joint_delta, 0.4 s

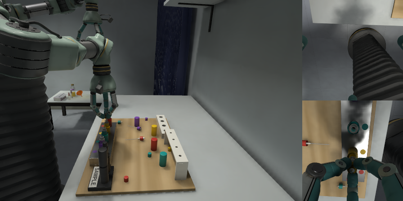R joints 17 76 -28 127 107 -114 -41, 328 -422 121, 1 -7 -100, -50 86 -7, 10, tips 0 -11 147, 8 5 146, -16 9 146. L joints 106 10 -85 92 -114 119 -46, 452 -25 360, 0 0 -100, 0 -100 0, 142, tips 0 82 147, 71 -41 147, -71 -41 147. Torso joints 481. Base. Camera 76 -1011 400, 58 74 -33, 79 -61 4

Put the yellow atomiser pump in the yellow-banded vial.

R485491499492475513489490t499507496i493498496m514490492 B500500500
